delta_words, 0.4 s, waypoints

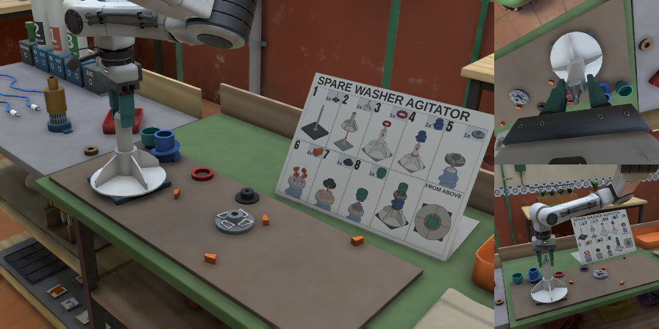R -262 461 1120, 0 100 0, -56 0 83, 40. Base. Camera 635, 0 46 89, 100 -1 0

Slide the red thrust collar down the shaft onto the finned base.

R up 2 tipaway 0 open 7 B500500500
